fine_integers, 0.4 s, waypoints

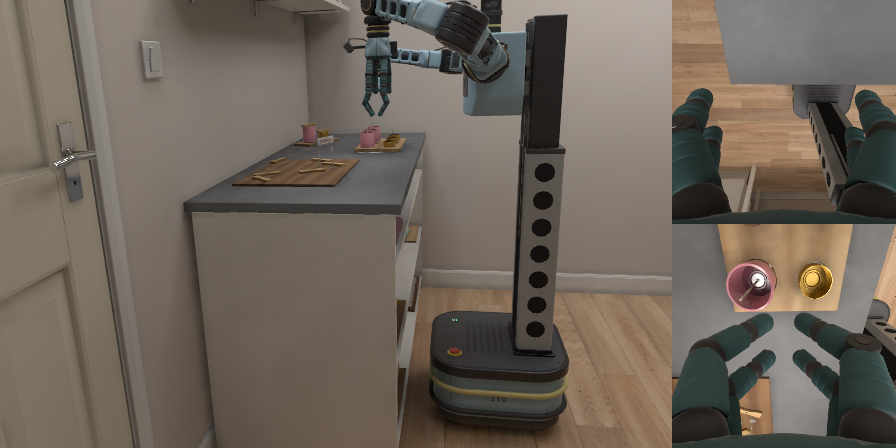R 450 -400 978, 0 0 -100, -100 0 0, 16, tips 18 -16 131, 19 16 132, -19 16 132, -19 -16 131. L 350 290 1095, 0 0 -100, 0 -100 0, 112, tips 19 66 131, 19 -66 131, -19 -66 131, -19 66 131. Base. Camera 151 1846 1171, 20 -94 -27, -98 -20 -4
45017,-40018,97824,22196,-22153,-1,1616,1846,-1608,13142,1857,1629,13168,-1857,1576,13150,-1857,-1576,13143,34967,28964,109496,-31407,-5,30,11170,1857,6610,13104,1857,-6608,13104,-1857,-6608,13104,-1857,6614,13101,0,0,0

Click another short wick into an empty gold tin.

50708,-24412,97934,21404,-23032,1,1595,1846,-1598,13166,1857,1623,13173,-1857,1582,13145,-1857,-1584,13138,34951,28993,109472,-31416,-6,33,11170,1857,6610,13104,1857,-6608,13104,-1857,-6608,13104,-1857,6614,13101,-5,2,-1
